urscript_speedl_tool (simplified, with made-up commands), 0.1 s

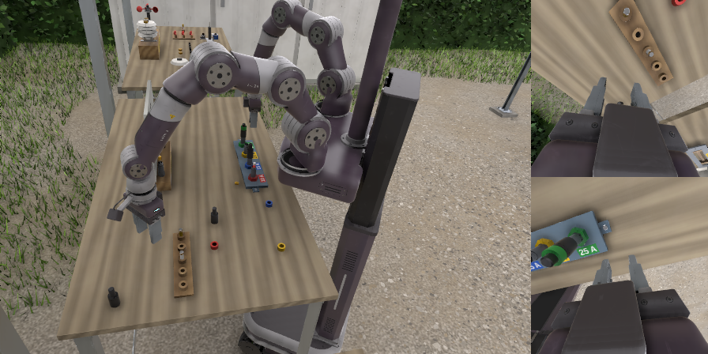R 1 732 1397, 0 100 -1, -11 1 99, 34. L -254 692 669, 0 100 1, 80 0 -60, 47. Base. Camera 815, 5 59 81, 100 -8 0

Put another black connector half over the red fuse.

right: speedl(in_tool([0.000, 0.000, 0.000, 0.00, 0.00, 0.00]), a=5)
right: rq_move(164)
left: speedl(in_tool([-0.240, 0.026, 0.036, -0.01, 0.00, -0.59]), a=5)
left: rq_move(128)
set_base([0.000, 0.000, 0.00])
